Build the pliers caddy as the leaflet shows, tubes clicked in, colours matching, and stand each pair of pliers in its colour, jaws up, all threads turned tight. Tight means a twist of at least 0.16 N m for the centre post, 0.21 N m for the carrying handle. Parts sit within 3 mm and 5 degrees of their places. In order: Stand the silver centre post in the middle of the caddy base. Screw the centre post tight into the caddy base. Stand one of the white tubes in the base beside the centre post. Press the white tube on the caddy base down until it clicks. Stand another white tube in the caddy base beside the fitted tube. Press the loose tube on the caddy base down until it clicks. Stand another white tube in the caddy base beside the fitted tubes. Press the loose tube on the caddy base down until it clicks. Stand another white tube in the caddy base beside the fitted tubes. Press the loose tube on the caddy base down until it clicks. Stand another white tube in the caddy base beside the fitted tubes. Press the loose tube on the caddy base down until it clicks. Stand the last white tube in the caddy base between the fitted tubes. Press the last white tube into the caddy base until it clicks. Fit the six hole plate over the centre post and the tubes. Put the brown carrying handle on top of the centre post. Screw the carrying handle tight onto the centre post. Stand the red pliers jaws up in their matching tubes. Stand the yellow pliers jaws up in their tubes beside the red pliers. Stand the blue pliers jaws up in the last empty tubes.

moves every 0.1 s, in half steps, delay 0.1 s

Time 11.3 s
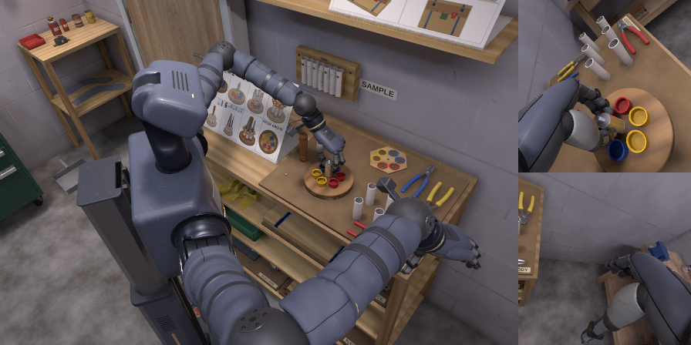C545 R575676352500600500596500527096t515488623i521606624m504606625r487607622l472604602e496616288 L540729479501600501429500571017t515469625i524437625m505438625r490457556l478458551e459656533

L502502496499574502500e523568498
L500502496499574502500
L500502496499574502500
L500502496499564502500
L500502496499550502500t500483495m501506498
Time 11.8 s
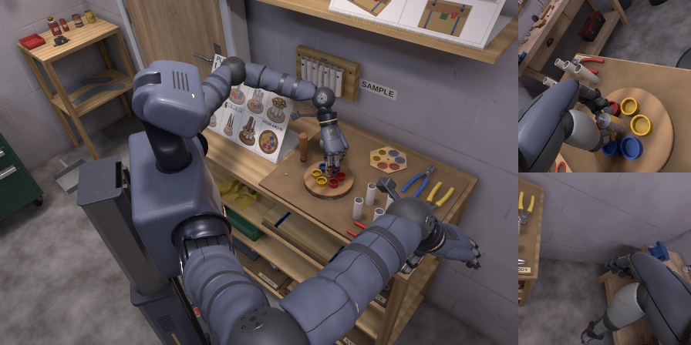C545 R575677352500600500596500527096t515488623i521606624m504606625r487607622l472604602e496616288 L540729479501600501487499599017t516470625i524437625m505438625r490457556l478458551e468667530

L499502497499530502500
hold
hold
L500500500500500500500
hold
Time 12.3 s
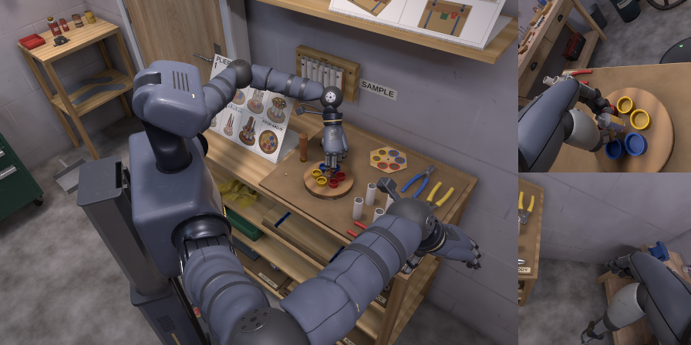C545 R575677352500600500596500527096t515488623i521606624m504606625r487607622l472604602e496616288 L540729479502600500500500600017t515469625i524437625m507438625r490457556l478458551e471667529

hold
hold
L500500500500500500500
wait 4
L499502497499502502500t500491498i499504499m500504499
L500502496501498503500t500499500i500501500m500501500
L500502496501470503500t500501500i500498500m500499500
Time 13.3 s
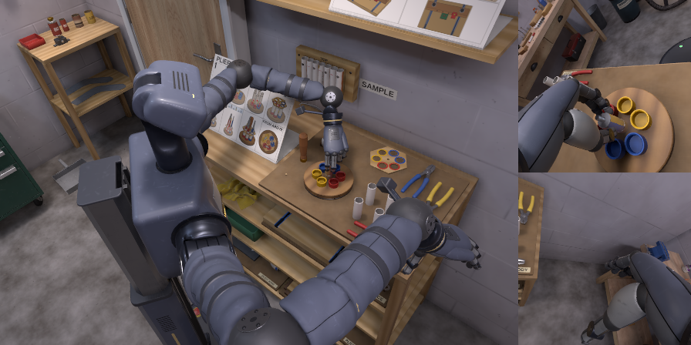C545 R575677352500600500596500527096t515488623i521606624m504606625r487607622l472604602e496616288 L540729479501600500499500600018t515470625i524437625m507438625r490457556l478458551e471668529

L499502497499436502500t500502500i500497500m500497500
L498502499498420499500t500502499i500495500m500495500e442482526
L498500499499416497500t501505499i500494500m500493500r500501502l500501501
L498498499500420500500t501505499i500497500r500500504l500502504e458464514
L498498499500430500500t500503500i500498500r500501504l501503504
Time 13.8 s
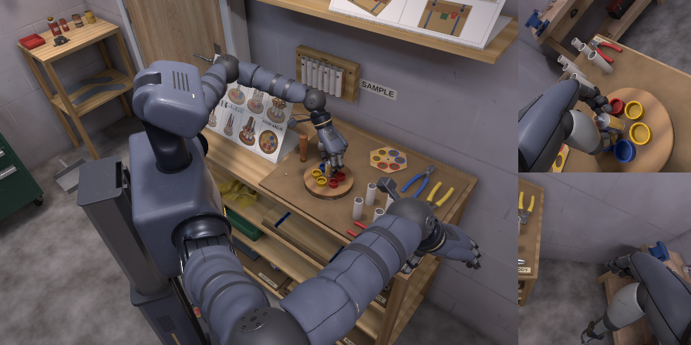C545 R575677352500600500596500527096t515488623i521606624m504606625r487607622l472604602e496616288 L540730479500600501436499577031t516476624i524430625m507430625r490458558l478459552e459662534

L500500500500436500500r500502506l501501505
L500500500498438499500e494480499
L500498500498438499500r500501505l500500503
L498500499500436500500r500500502
L500500500500434500500r500500502l500500502
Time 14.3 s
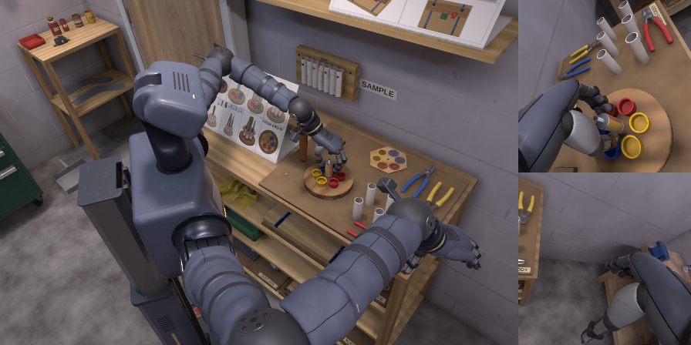C545 R575677352500600500596500527096t515488623i521606624m504606625r487607622l472604602e495616288 L540730478500600501404500529033t515477624i524430625m507430625r490460565l478461558e457658534

L503500499500424500500
L503500499500412500500e549504485
L503500499501402498500
L502498501501396498500
L500500500500392500500e594506451
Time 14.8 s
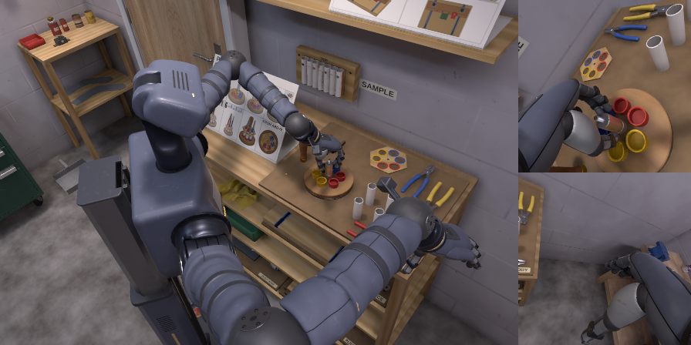C545 R575677352500600500596500527096t515488623i521606624m504606625r487607622l472604602e496616288 L540730479501600500414501449033t515477624i524430625m507430625r490460566l478461559e470661529

L500500500500392500500
L502500501502394501500t500495500i500504500m500505500
Re499500502 L498502499501396503500e574504442
L499502497499418502500t500495500i500504500m500505500e556476451
L501500498499458502500t500496500i500504500m500505500
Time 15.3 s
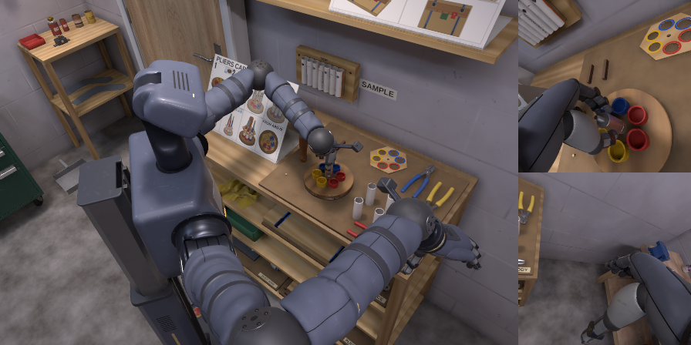C545 R575677352500600500596500527096t515488623i521606624m504606625r487607622l472604602e495616288 L541730478501600500491500400023t515472624i524434625m507434626r490460566l478461559e490661515

L498498499t500496500i500504500m500505500
Lt500496500i500504500m500501499
Lt500499500i499500500m499503499
L500500500500512500500t500493498i499503499m499506498r500500499l501500499
L500500500502538501500t500489496i499505498m499507497r500500497l501500497
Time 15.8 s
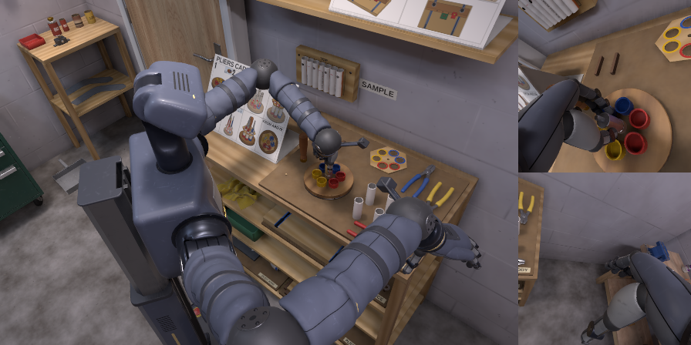C545 R575677352500600500596500527096t515488623i521606624m504606625r487607622l472604602e495616288 L540730479500600500490500401019t516470625i524436625m506436626r490460566l478461559e491660514

L500500500500566500500
L499500502500588500500t499489497i499505499m500507498r500500497l501500497e444480544
L497498501500600500500r500500497
L498498499500606500500t499488497r500500497l500500498e415486555
L500500500500608500500t499487496i499505498m500508497r500500497l500500498
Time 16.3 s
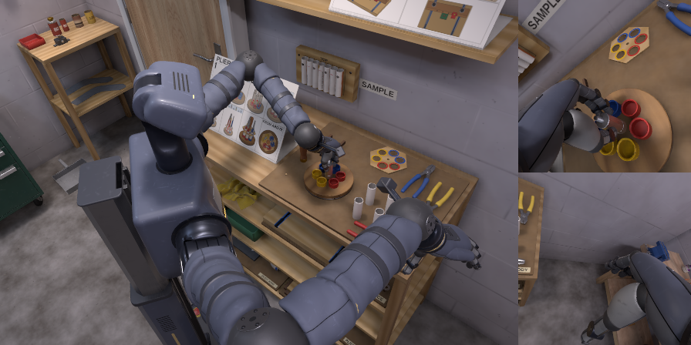C545 R575677352500600500596500527096t515488623i521606624m504606625r487607622l472604602e495616288 L540730478500600501421500439018t516470624i523437625m506437626r490460561l479461555e475657526

L500500500500608500500t499485496i499506498r500500497l500500498e412492543
L499500502498600499500t500484495l500499498
L500500500498586499500t499484495r500499498l500499498e448484517
L500500500500576500500
L500500500499568502500
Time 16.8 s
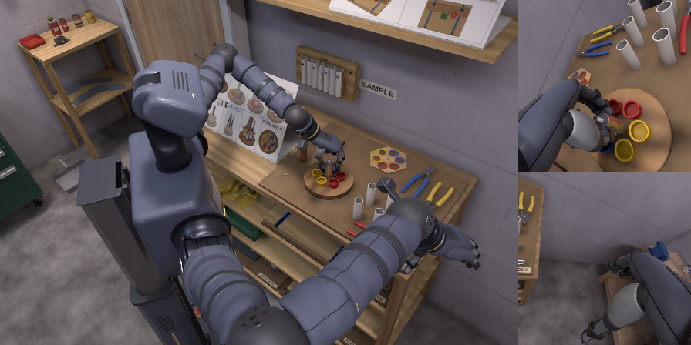C545 R575677352500600500596500527096t515488623i521606624m504606625r487607622l472604602e495616288 L540730478500600501402500521017t516469624i523438625m506437626r490460558l479460552e459653533

L502500501499560502500t499486496r499499499l500499499
L502500501500556500500t499490497i500504499m500507497
L502498501501556498500t499489497r500499499e501524503
L502500501500560500500t499487496r500498499e502550505
L502500501500568500500t499484495i499505499m500507497e510562502
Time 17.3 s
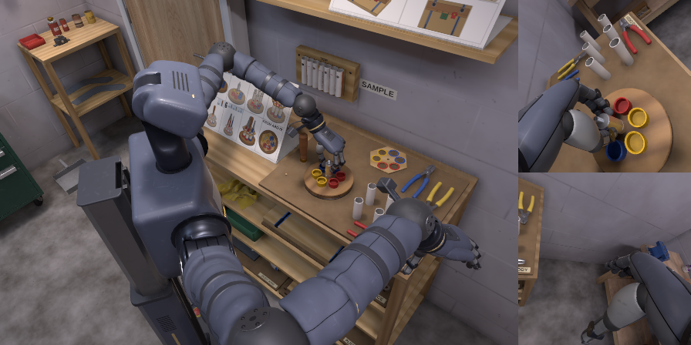C545 R575677352500600500596500527096t515488623i521606624m504606625r487607622l472604602e495616288 L540730479500600501427499569017t516470624i524438625m506437625r490458556l478459551e459656533

L502498501500574500500m500508497e521566499
L503498499500574500500
L503500499500574500500m500507497
L501498498500568500500t499493498i500502499m500503499
L501496498499554502500t499500500i500499500m500499500
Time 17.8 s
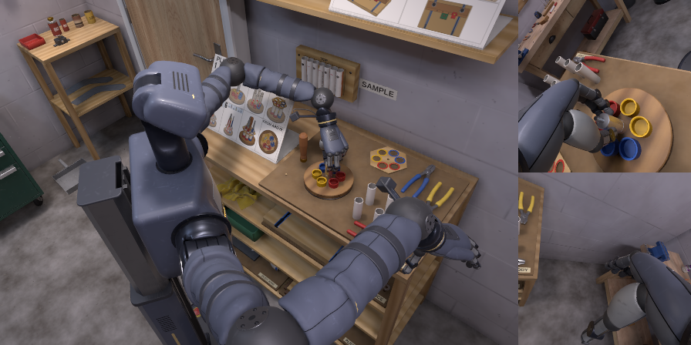C545 R575676352500600500596500527096t515488623i521606624m504606625r487607622l472604602e495616288 L540730479501600500485500599018t516470624i524438625m506437625r490457556l478459551e467667530

L501496498499512502500t500502500i500498500m500498500
L500498500502458501500t499502500i500497500m500497500
L497498501502428501500t499502500i500496500m500496500
L496498500500420500500t499504500i500495500m500494500r500501502l500501501e449476520
L497500501500422500500i500495500r500503504l500501503
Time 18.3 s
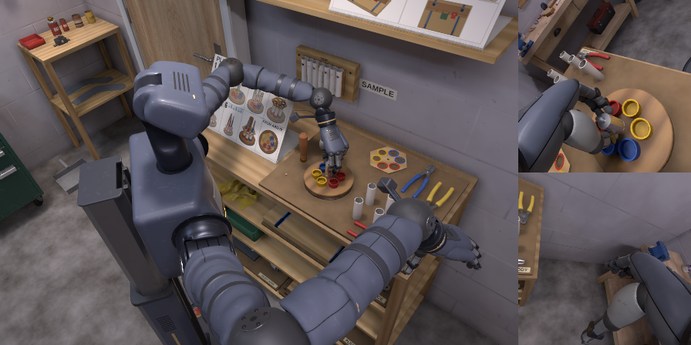C545 R575676352500600500596500527096t515488623i521606624m504606625r487607622l472604602e495616288 L540729479500600501452499588027t516474625i524433625m506432625r490457556l478459551e461665533

Re499496502 L500502500500428500500t499502500r500502506l501503504e469470510
Re501508498 L501502498500434500500r500501504l501501505
L501498498499436497500
L498498499498436499500r500500502l500500502e493484501
L498500499500434500500r500500502l500500502
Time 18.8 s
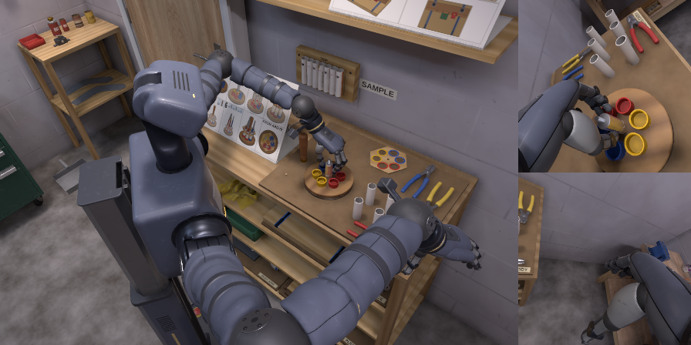C545 R575677351500600500596500527096t515488623i521606624m504606625r487607622l472604602e496616288 L540730479500600500410500543032t515477625i524430625m506429626r490460562l479461557e456659534

L502500501500432500500r500500502
L502500501500428500500r500500502l500500502
L502500501500416500500r500500502e541508488
L503500499501406498500
L503498499501398498500e582504466
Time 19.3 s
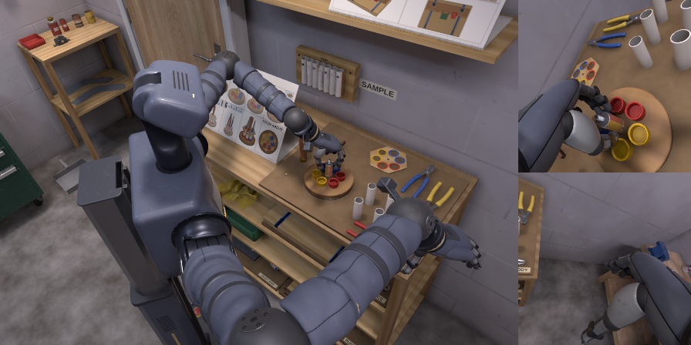C545 R575677352500600500596500527096t515488623i521606624m504606625r487607622l472604602e496616288 L540729479500600500404500472032t515477625i524430625m506429626r490460566l478461559e464662531

L501500498500394500500
L502498501500392500500
L500500500499392502500t500494500i500504501m500506500e584516442
Re500498500 L498502499501396503500e579496440
L498502499501410503500t500494500i500505500m500506500e566470445
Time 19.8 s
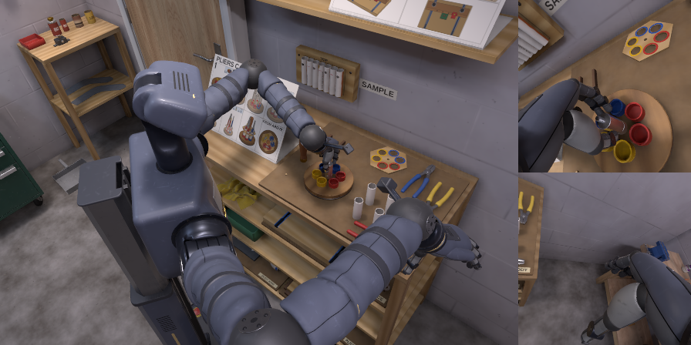C545 R575677352500600500596500527096t515488623i521606624m504606625r487607622l472604602e496616288 L540730479501600500470500405024t515472625i524432626m506434626r490460566l478461559e486663518

L500498500502446501500t500495500i500507500m500506500
L500498500500480500500t500500499i500507500m500506500
Li500507499m500501499
L498500499499500502500t501493498i499503498m500503498
L499500497t501486497i499504498m500505497r500500498l501500498
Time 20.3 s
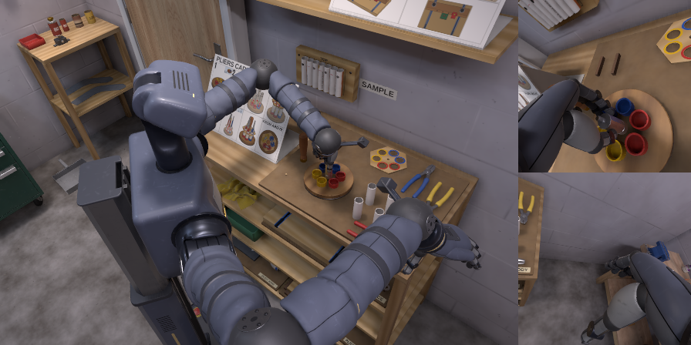C545 R575677352500600500596500527096t515488623i521606624m504606625r487607622l472604602e496616288 L540729479501600500494500400019t515472624i525439626m506437625r490460566l478461559e491661514

L499500497500506500500t501484496i498505498m500506498r500500497e497492501
L500500500500530500500t501487497l501499497e485486513
L499500502500558500500r500500497
L499500502500582500500t501489497r500500497l501500498
L500500500500598500500t501488497i499507498l500500498e432482550
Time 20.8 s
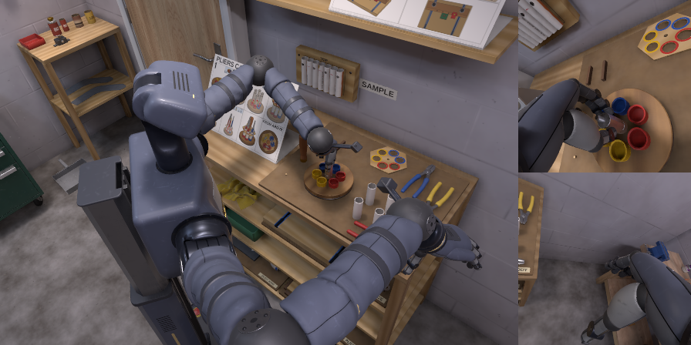C545 R575677352500600500596500527096t515488623i521606624m504606625r487607622l472604602e496616288 L540729479500600500456500410017t515469624i524437626m506438625r490460561l479460556e485658519

L500500500500606500500t500487497r500500497l500500498
L500500500500608500500t500486496m500506497l500500498e409492552
L500500500500608500500i499507498m500507497r500499497l500499498
L500500500500604500500t501484495i499508497l500499498
L500500500500592500500i499509497m500508497e442486519
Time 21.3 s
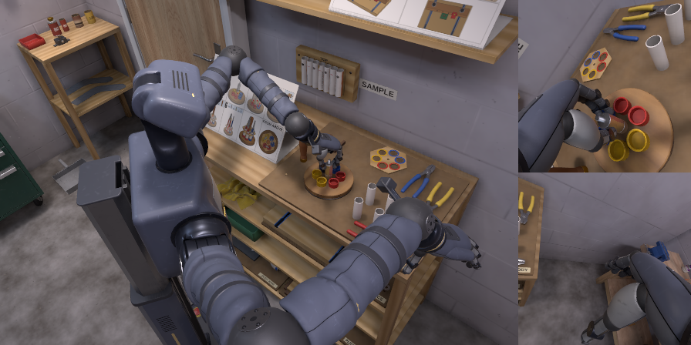C545 R575677352500600500596500527096t515488623i521606624m504606625r487607622l472604602e496616288 L540729479500600501401500487017t515469624i524437625m506438625r490459558l479459552e463656532

L501500498500578500500r499499499l500499499
L499500497499570502500l500499499e484474501
L499500497498566499500
L501500498498560499500r500499499
L500500500500556500500e504520502
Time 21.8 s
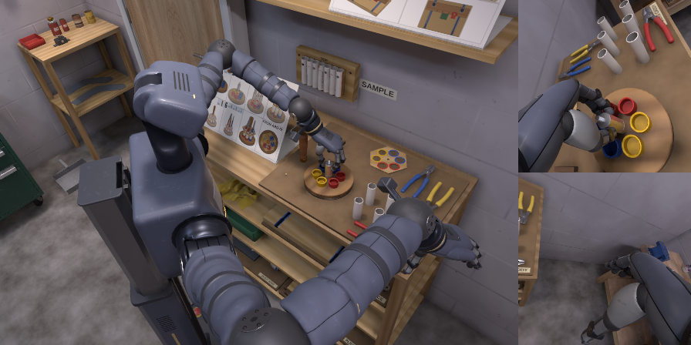C545 R575677352500600500596500527096t515488623i521606624m504606625r487607622l472604602e495616288 L540730479500600500413500550016t515469624i525438625m507438625r490458556l478458551e458651532

L501500498502560501500e501548507
L501500498500566500500e506564505
L499500497498572499500e518568500
L498498499500576500500
L499498497500576500500
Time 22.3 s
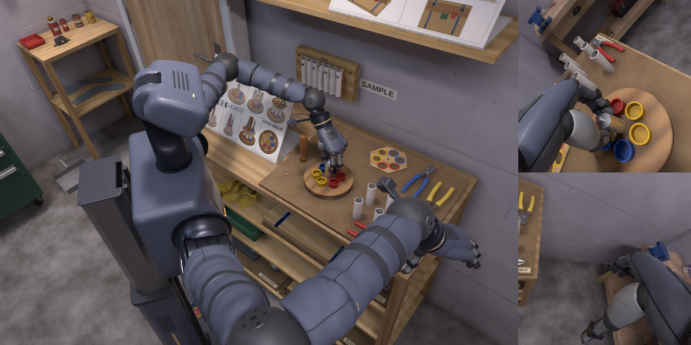C545 R575677352500600500596500527096t515488623i521606624m504606625r487607622l472604602e495616288 L540729479500600500458500591016t515469624i525438625m507438625r490458556l478458551e462665532

L499500497500568500500t500491498i499504499m500504499
L499500497500556500500t500499500i500501500m500501500
L500500496500522500500t500501500i500498500m500498500
L501500498500468500500t500502500i500497500m500497500
L500500500501432498500t500502500i500496500m500495500
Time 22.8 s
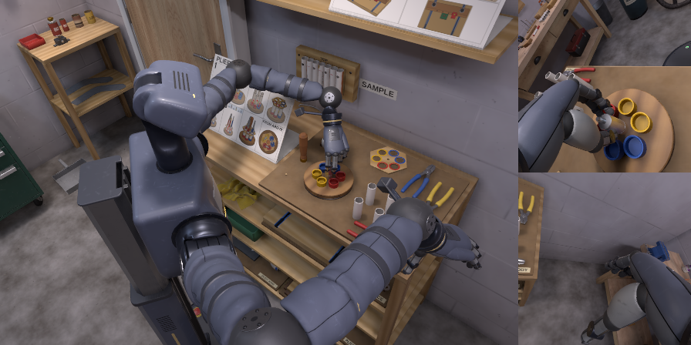C545 R575677352500600500596500527096t515488623i521606624m504606625r487607622l472604602e496616288 L541730479500600500477500597023t515473625i525436625m507436626r490458556l478458551e468668530

L497500501501420498500t500504499i500493500m500493500r500501502l500501501e445480523
L498498499500420500500t500505499r500501504l501502503
L500500500500426500500t500503500i499496500l501502505e464468512
L501500498500432500500r500501506l500500504
L501500498500436500500t500499500l500500502
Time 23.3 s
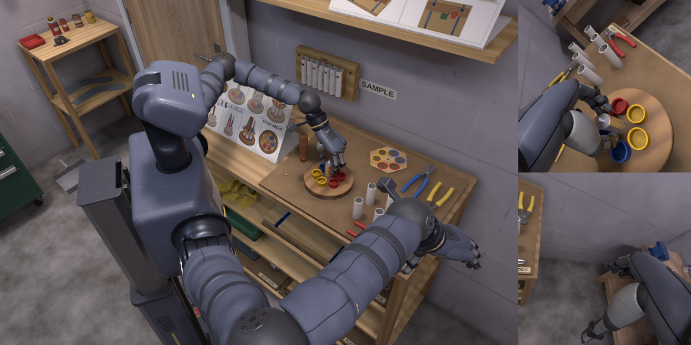C545 R575677351500600500596500527096t515488623i521606624m504606625r487607622l472604602e495616288 L540730478500600501420499560033t515478625i524430625m507429625r490459562l478460556e457661534

L500500500500436500500r500501505l500500502e496482500
L499500502498434499500r500500502
L500498500499434497500r500500502l500500502
L500498500500430500500
L503500499500418500500
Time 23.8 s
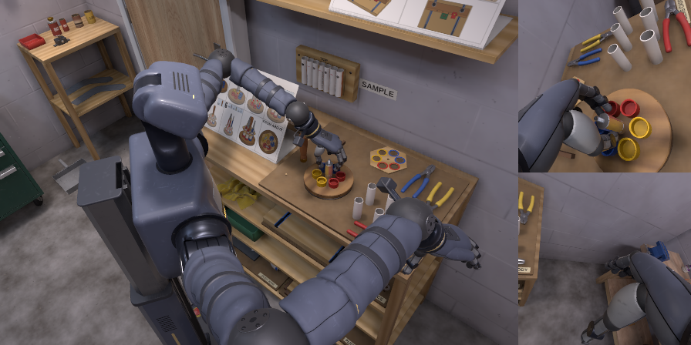C545 R575677352500600500596500527096t515488623i521606624m504606625r487607622l472604602e495616288 L540730478500600500400500509032t515477624i524430625m507429625r490460566l478460558e458660534

L503500499501406498500l501500501e564504477
L503500499501400498500
L503500499500396500500
L500502500499392502500l500501501e593510448
L500500500499392502500t500497500i500503500m500504500
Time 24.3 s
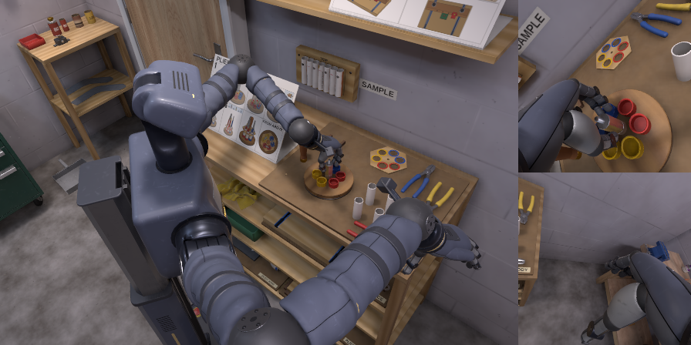C545 R575677352500600500596500527096t515488623i521606624m504606625r487607622l472604602e496616288 L540730478501600499433500426032t515477624i524430625m507429625r490460566l479461559e478663525

L500500500502396501500t500495500i500505500m500505500e579514444
Re502500501 L498502499501404503500m500505500e568490444
L498500499501438503500t500496500i500505500m500506500e542474462
L498498499500476500500t500496500i500505500m500506500
L498498499t500496500i500505500m500501499
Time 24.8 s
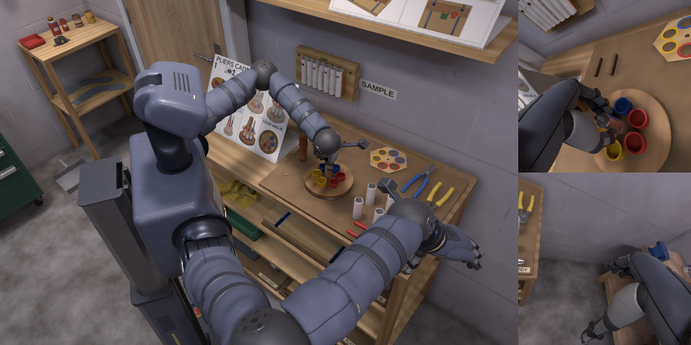C545 R575677351500600500596500527096t515488623i521606624m504606625r487607622l472604602e495617288 L540730478501600501493501400020t515471624i524436626m507435626r490460566l478461560e491661514

Lt500500499i500501500m500503499
L501500498499502502500t500495499i499503499m499506498r500500499l501500499
L501500498501524503500t501489497i499505498m499508497r500500497l501500497
L499500497500552500500
L498500499500578500500t501489497i499506498m500507497r500500497l501500497e452482541
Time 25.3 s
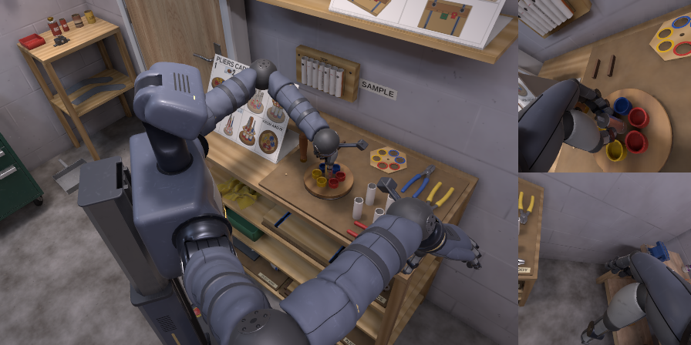C545 R575677352500600500596500527096t515488623i521606624m504606625r487607622l472604602e495617288 L540730478500600500475500403018t515469624i524437625m506437626r490460564l479461557e488660516

L500500500500598500500t500489497r500500497l501500497
L500500500500606500500t500488496i499507498m500508497r500500497e418484557
L500498500500606500500t500491497i499505499m500506498r500500497l500500498
L500500500500606500500t500490497r500500497l500500498e410494546
L500500500500606500500t500488496i499505498m500507497l500499498
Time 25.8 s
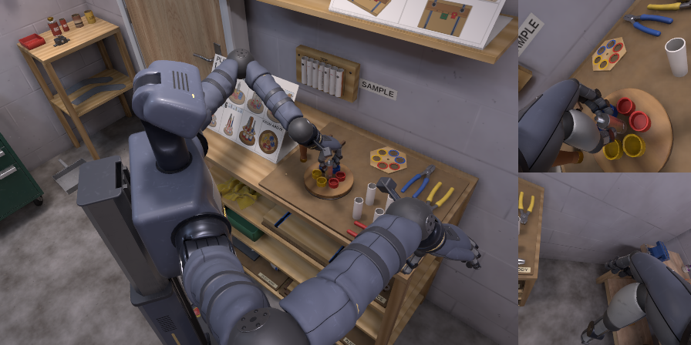C545 R575677352500600500596500527096t515488623i521606624m504606625r487607622l472604602e496616288 L540730479500600501407500464018t515470624i523438625m506437625r490460559l479461554e468657530

L498498499498594499500t501485496i499506498r500499498e436490523
L498500499498580499500m500507497l500499499e463478509
L501500498500572500500r500499498l500499499
L501498498500566500500i499507498r499499499
L501498498500560500500t500490498i500504499m500505499r499499499l500499499
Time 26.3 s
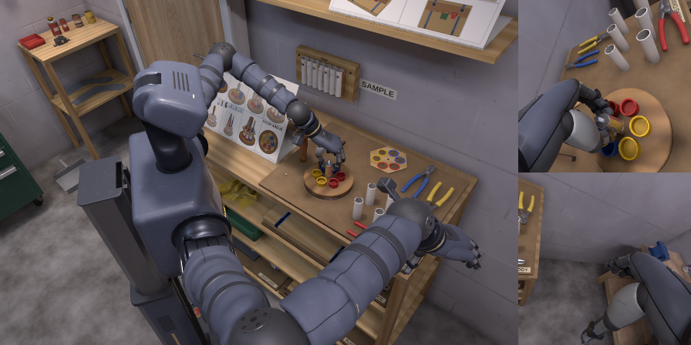C545 R575677352500600500596500527096t515488623i521606624m504606625r487607622l472604602e495616288 L540730478500600501407499538017t515470624i523438625m506437625r490459557l479459552e458652533

L502498501500558500500t500490497r500499499l500499499e502512501
L502498501500558500500m500505498r500499499e499544506
L501500498500564500500t500488497i499505499r500498499e507562503
L501500498500572500500t500486496m500506498e518564500
Re500498500 L501498498500576500500t500484495i499506498m500506497e528558491
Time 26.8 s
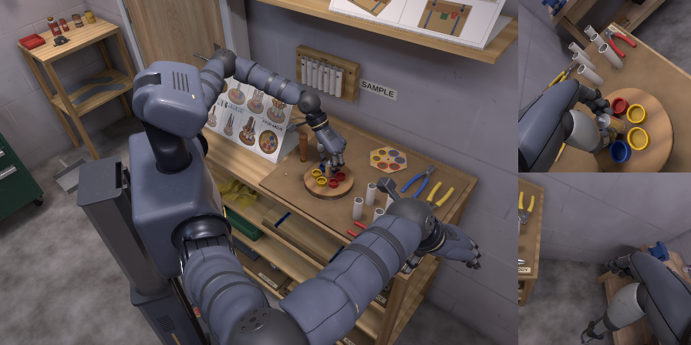C545 R575676352500600500596500527096t515488623i521606624m504606625r487607622l472604602e495617288 L540730479500600501449499586017t516470624i524438625m506438626r490457556l478458551e460663533

L501500498499576502500
L501500498499572502500t500490497i499504498m500504498
L501498498500558500500t500498500i500501500m500501500
L501498498500532500500t500501500i500499500m500499500
L501500498500480500500t499502500i500498500m500497500
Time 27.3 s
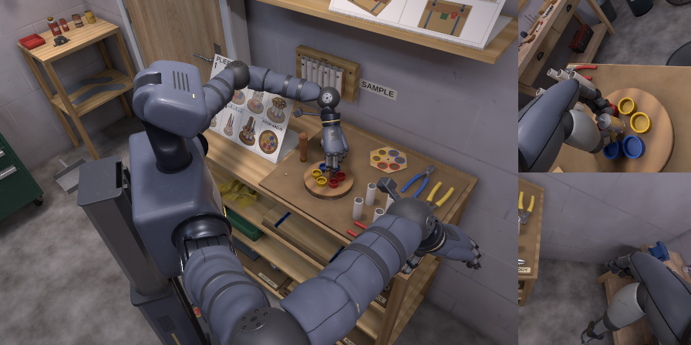C545 R575677352500600500596500527096t515488623i521606624m504606625r487607622l472604602e495616288 L540730479501600500494500600020t517472625i524438625m506437625r490457556l478458551e469669529

L498500499502438501500t498503499i500496500m500496500e456490519
L496500500500422500500t499504499i500493500m500493500r500501501l500500501e448478522
L498500499500420500500t499505500r500502504l500501504
L500500500500424500500t500502500r500501503l500501503e464470510
L501498498500430500500r500501506l501502505
